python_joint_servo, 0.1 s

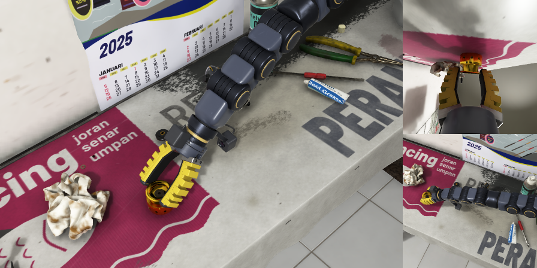R joints -5 38 -8 -3 -17 10 14, 712 213 40, 74 20 -64, -26 97 0, 37. Camera 785 619 564, -23 -66 -72, -92 39 -6
arm.servo_j([-0.091, 0.658, -0.143, -0.048, -0.299, 0.170, 0.239])
arm.gripper.move(0.037)

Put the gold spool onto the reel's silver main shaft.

arm.servo_j([-0.133, 0.613, -0.118, 0.016, -0.364, 0.130, 0.336])
arm.gripper.move(0.032)
